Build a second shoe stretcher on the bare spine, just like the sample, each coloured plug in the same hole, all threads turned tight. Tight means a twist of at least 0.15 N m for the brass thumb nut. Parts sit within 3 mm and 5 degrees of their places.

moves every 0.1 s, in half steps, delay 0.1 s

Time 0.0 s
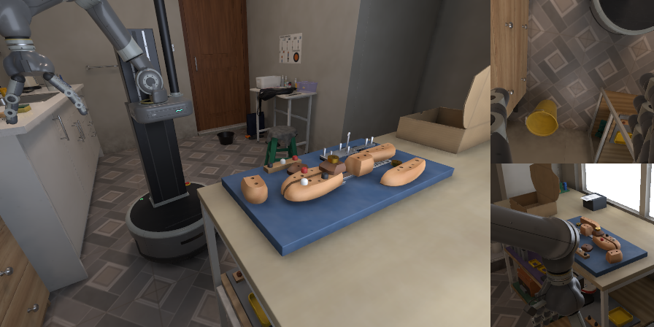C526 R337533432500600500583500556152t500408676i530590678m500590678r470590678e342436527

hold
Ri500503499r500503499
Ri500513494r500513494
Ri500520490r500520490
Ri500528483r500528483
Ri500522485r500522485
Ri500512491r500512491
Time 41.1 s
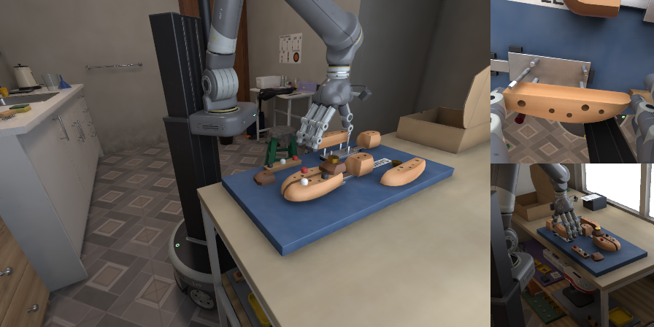C526 R558561420497600499415497447149t500411676i530594676m500584680r470594676e492433463

R502506498
R500508500
R500510500
R500510500
R500510500
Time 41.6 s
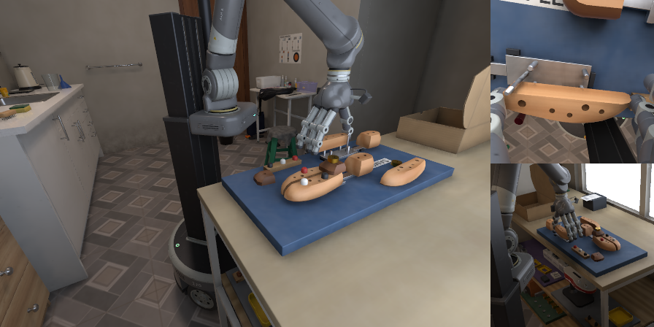C526 R558563420497600499415497447149t500411676i530594676m500584680r470594676e494434462

R500510500
R500510500
R500510500
R500510500
R500510500
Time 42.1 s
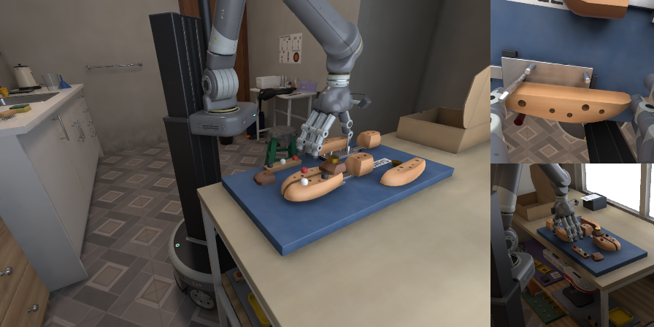C526 R558566420497600499415497447149t500411676i530594676m500584680r470594676e495434460

R500510500m500470505
R500510500
R500508500
Rm500472505
hold
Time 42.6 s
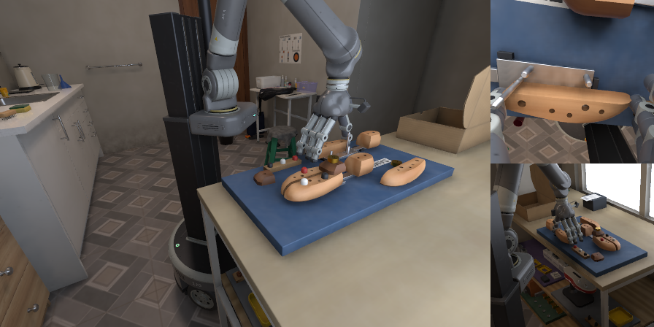C526 R558568420497600499415497447149t500411676i530594676m500584680r470594676e496435459

hold
Rt500496499i500506497m500502500r500507497
Rt500495499i500510495m500507498r500510495
Rm500509496r500510495
Ri500509495m500510496r500509495
Rt500499500i500509494m500505498r500509494
Rt500498499i500509494m500501500r500509494
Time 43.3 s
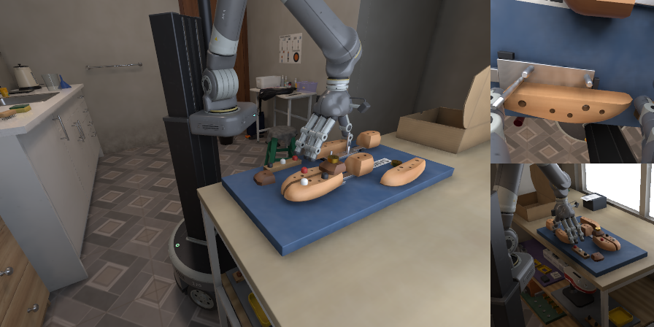C526 R558568420497600499415497447152t500406675i530606670m500594676r470606670e496435459

Rt500497498i500509494m500500501r500509494
Rt500495497i500508494r500509494
Rt500494497i500507495m500504499r500509493
Rt500494497m500506497r500508494
Ri500503498m500506497r500507494
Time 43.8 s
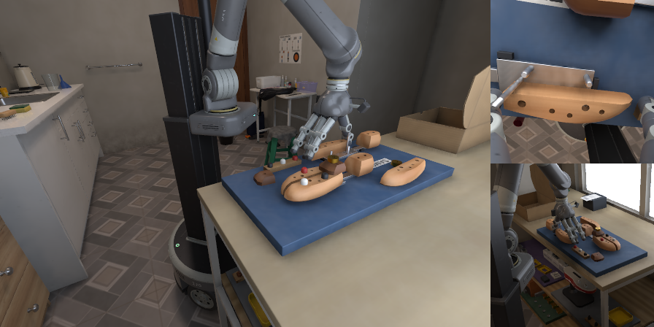C526 R558568420497600499415497447152t500400672i530618662m500597676r470620661e496435459

Rt500498499i500503498
R500498500r500503497
R500490500t500499499i500503498m500501499r500503497
R500480500i500503498
R500468500i500503498r500503497
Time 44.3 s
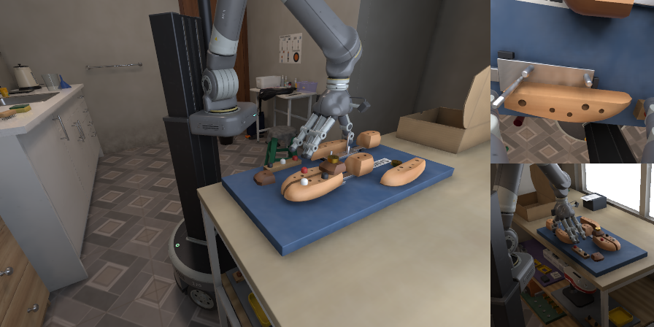C526 R558566420497600499415497447152t500397670i530623658m500602673r470624657e495434461

R502456498502494500500i500503497
R512450488500472500500
R522452478500450502500i500503497r500503497e492500494
R530462470500432502500i500503497r500503497e500506478
R532472464500422502500e506510472
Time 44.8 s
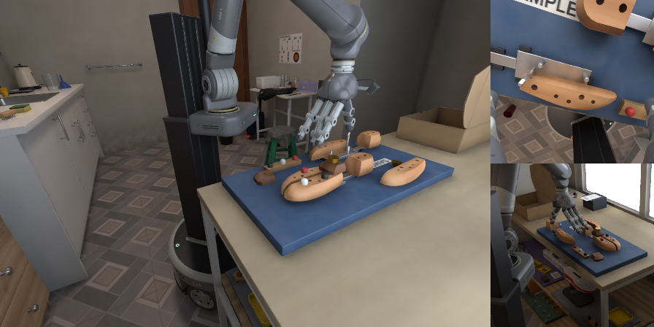C526 R562555417497600498433497426152t500397670i530624657m500602673r470625657e492433461

R534484464500418500500i500503497r500503497
R536490464498416500500r500503497
R536494462498414500500i500503497r500503497
R536498464500414500500i500503497r500503497
R534502462498416498500i500503497r500503497
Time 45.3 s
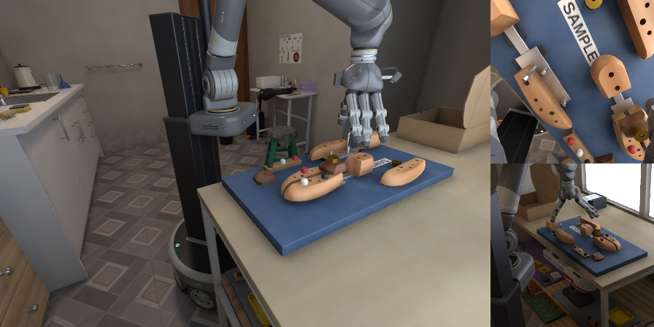C526 R572551407499600496509496400152t500397670i530625657m500602673r470626655e496438451

R536502462498416498500e504522454
R536504464498416498500i500503497
R536508462500416498500i500503497r500501499
R536510464500414498500
R534510462498414498500
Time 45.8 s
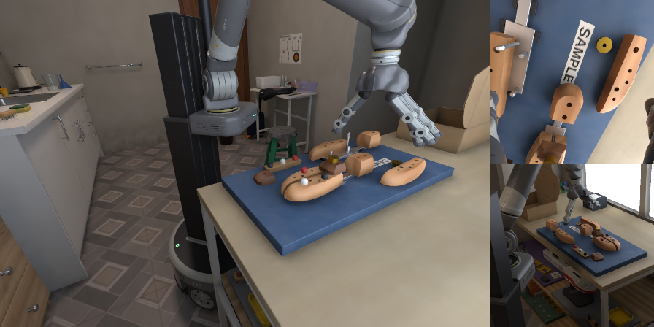C526 R582552397504600497579495439152t500397670i530627655m500602673r470628654e498446438

R534512462498416498500
R536514464500418498500
R534518464500422498500e514550448
R530520466500428498500e514550452
R524518472500440498500
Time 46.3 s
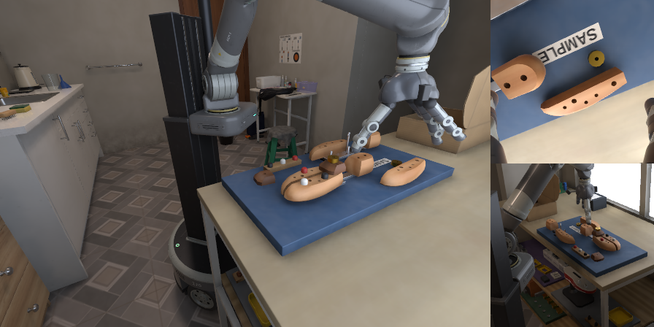C526 R592556386506600501599494515152t500397670i530627654m500602673r470628654e503459424

R520518480500454498500
R514516488500470498500
R508512494498484500500
hold
hold
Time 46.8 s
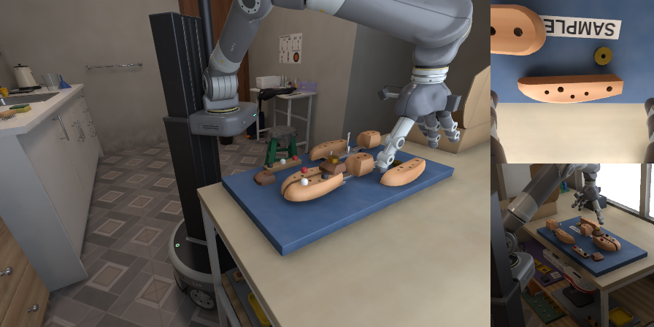C526 R596561382506600503588493546152t500397670i530627654m500602673r470628654e506464421

R498500500
hold
R500502500
R500506500
R500512500
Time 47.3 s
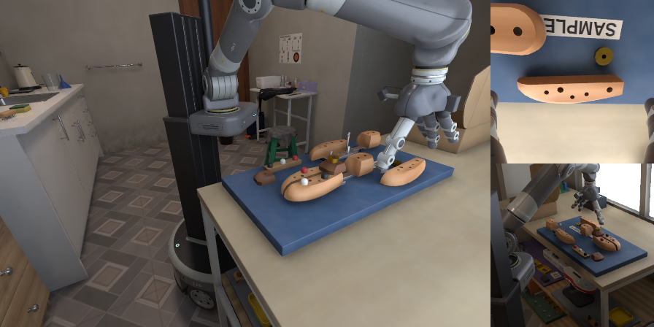C526 R596561382506600503589493546152t500397670i530627654m500602673r470628654e506464420

R500520500
R500524500
R498526500
R498524500
R500520500
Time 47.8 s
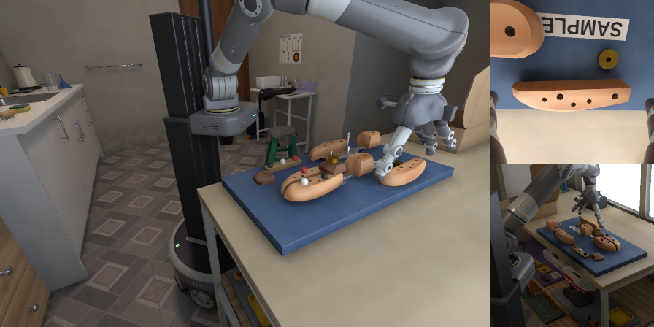C526 R596568382506600503589493546152t500397670i530627654m500602673r470628654e506467419

R500516500
R500508500
hold
hold
Rt500512505i500497502m500484505r500496503
Rt500520506m500479506
